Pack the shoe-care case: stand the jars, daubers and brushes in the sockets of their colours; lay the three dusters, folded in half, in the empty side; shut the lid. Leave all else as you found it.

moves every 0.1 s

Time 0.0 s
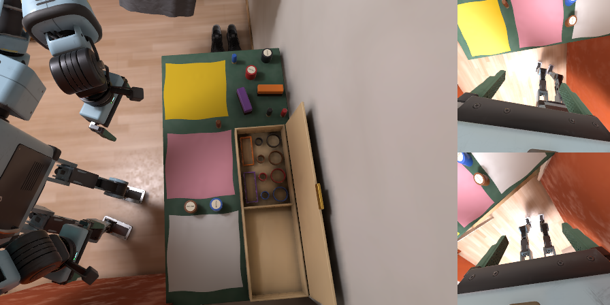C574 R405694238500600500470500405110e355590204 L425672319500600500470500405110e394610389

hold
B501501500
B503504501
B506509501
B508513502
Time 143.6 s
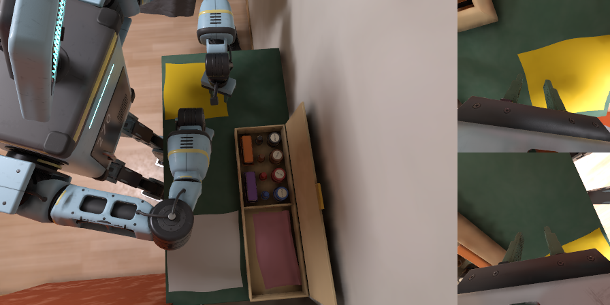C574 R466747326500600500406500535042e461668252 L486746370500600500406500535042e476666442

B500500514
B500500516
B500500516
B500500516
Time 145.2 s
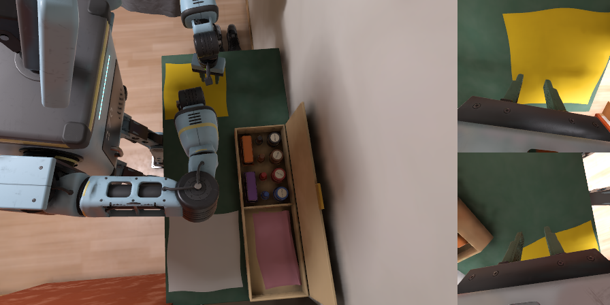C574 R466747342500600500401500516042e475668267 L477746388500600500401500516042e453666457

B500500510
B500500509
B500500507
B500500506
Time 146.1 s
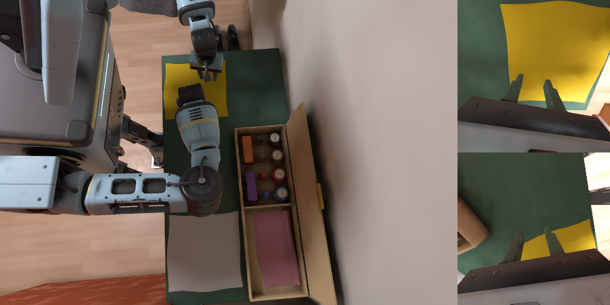C574 R466747344500600500401500513042e477668271 L475746391500600500401500513042e449666459

B500500502
B500500502
B500500503
B500500504
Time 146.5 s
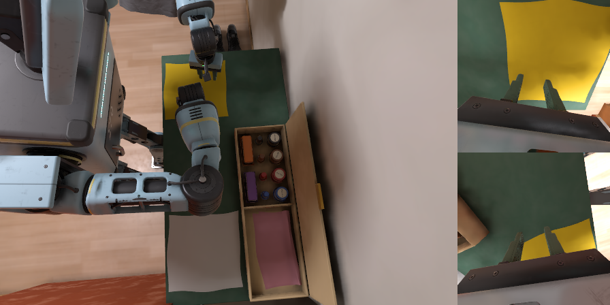C574 R466747345500600500401500512042e478668271 L474746392500600500401500512042e448666459

B500500504
B500500504
B500500505
B500500506
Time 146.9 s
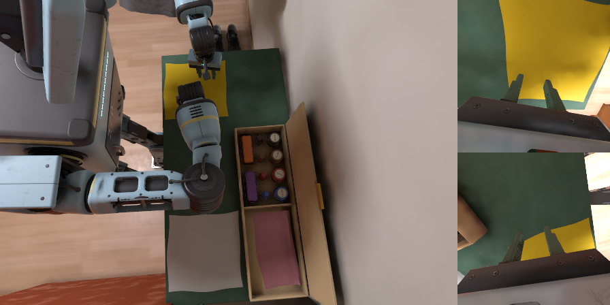C574 R465747346500600500401500511042e479668272 L474746393500600500401500511042e446666460

B500500506
B500500506
B500500507
B500500508
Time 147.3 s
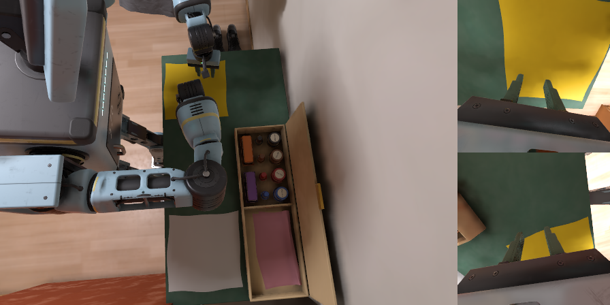C574 R465747347500600500400500509042e480668274 L472746395500600500400500509042e444666461

B500500508
B500500508
B500500508
B500500508
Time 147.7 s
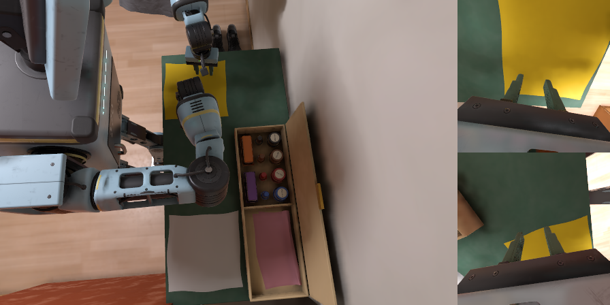C574 R465747349500600500400500507042e481668276 L471746397500600500400500506042e440666463

B500500508
B500500509
B500500509
B500500509
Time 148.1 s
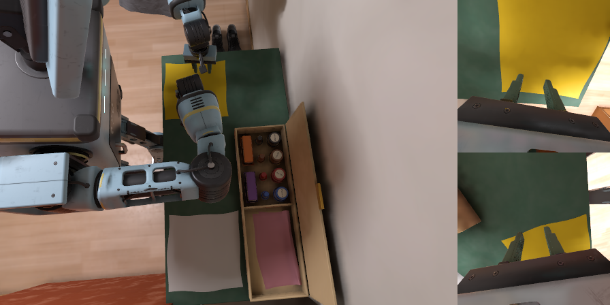C574 R464747351500600500400500504042e483668279 L469746399500600500400500504042e437666464

B500500509
B500500509
B500500509
B500500508
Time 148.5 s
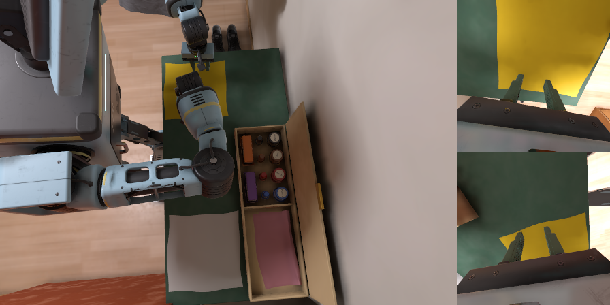C574 R464747354500600500400500501042e484668282 L467746402500600500400500501042e433666465

B500500508
B500501509
B500501509
B500500508
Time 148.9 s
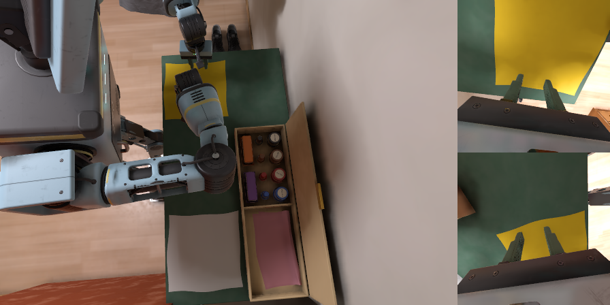C574 R463747356500600500400500499042e485668284 L465746404500600500400500498042e430666467

B500500507
B500500507
B500500507
B500500507
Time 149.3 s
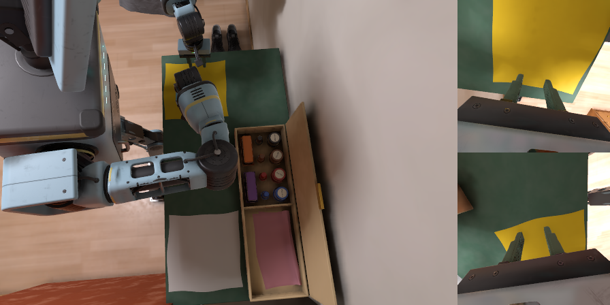C574 R463747357500600500400500496042e486668286 L464746405500600500400500496042e427666467

B500500506
B500500506
B500500505
B500500505
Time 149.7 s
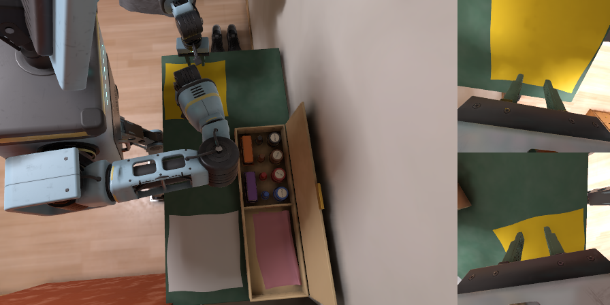C574 R462747358500600500400500495042e487668288 L463746407500600500400500494042e425666468

B500500504
B500500504
B500500503
B500500502
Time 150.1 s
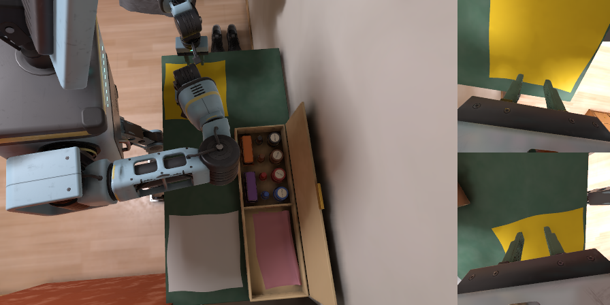C574 R462747359500600500400500494042e488668289 L462746407500600500400500493042e423666469

B500500502
hold
hold
B500500503
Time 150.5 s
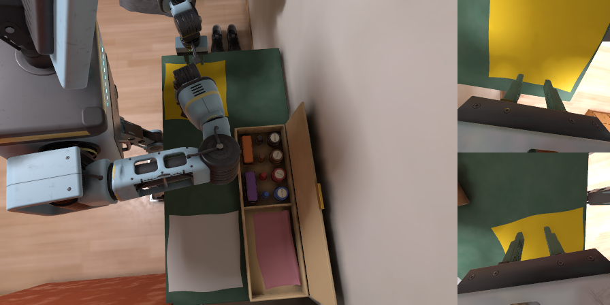C574 R462747359500600500400500493042e488668290 L462746408500600500400500493042e423666469

B500500509
B500500514
B500500511
hold
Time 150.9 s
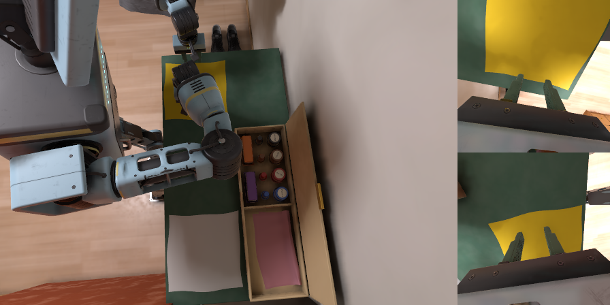C574 R461747362500600500400500490042e489668293 L459746410500600500401500490042e418666470

L500500500
hold
hold
R500504500 L500504500
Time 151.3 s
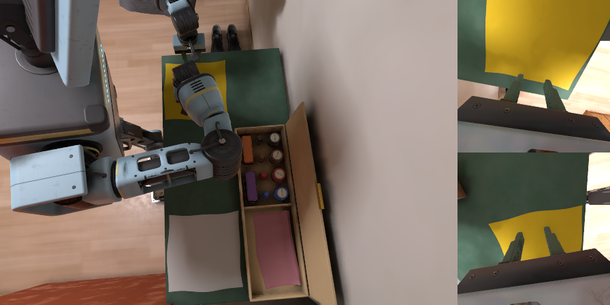C574 R461747362500600500400500490042e489668293 L459746410500600500401500490042e418666470

R499510500500501500500 L501510501500501500500
R499516500500502500500 L501517501500503500500
R499520500500503500500 L501520501500503500500
R499522500500503500500 L501522501500503500500
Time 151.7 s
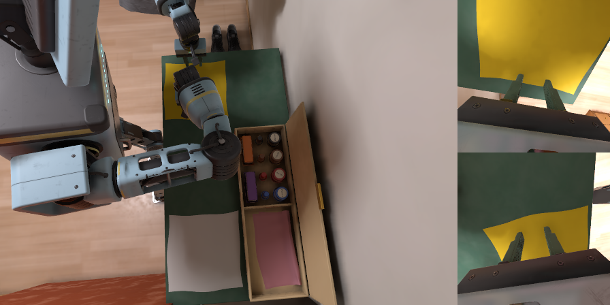C574 R461754362500600500400500494042e488672294 L460754410500600500400500493042e419669469

R499521499500503500500 L502521501500503499500
R500517500 L501517501
R499512500 L500511501499501500500
R499508500 L500508501
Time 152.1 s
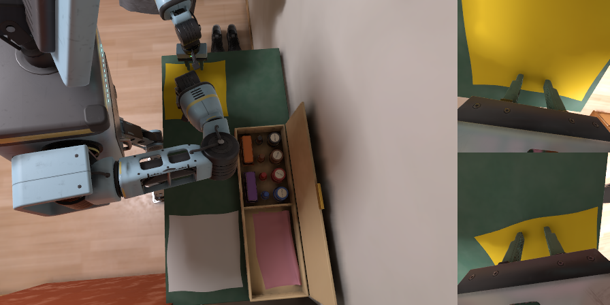C574 R460761362500600500400500496042e487677294 L460760411500600500400500496042e420673468

R500506500 L500506500500500500500
R500504500 L500504499
R500503499 L500503500
L500503500500500500497
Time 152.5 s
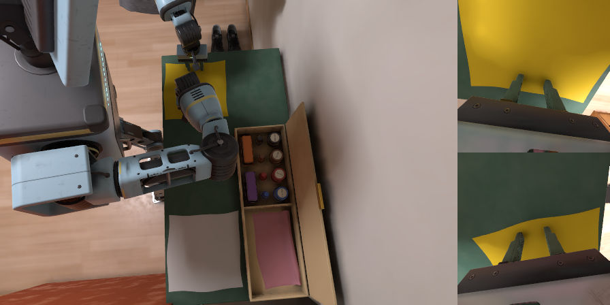C574 R460762362500600500400500496042e487678294 L460762411500600500400500496042e420674467

L500503500500500500509
hold
hold
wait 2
R500504500500501500490 L500503500500500500490
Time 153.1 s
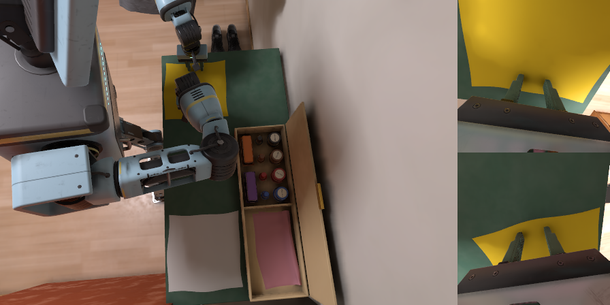C574 R460762362500600500400500496042e487678294 L460762411500600500400500496041e420674467

R500504500500501500490 L500503500500500500490
R501504499500500500490 L500503500499500500490
R501504499499500500490 L500503500499500500490
R501504499499500499490 L500503501500500500490
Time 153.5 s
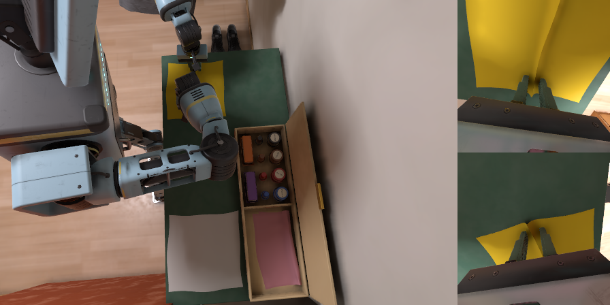C574 R460762362500600500400500497022e487678294 L460762411500600500400500496022e420674467

R500504499500500500490 L500503501500500500490
R501504499500500500490 L500503500500500500493
R502504499500500500493 L500503500500500500494
R501504499500500500494
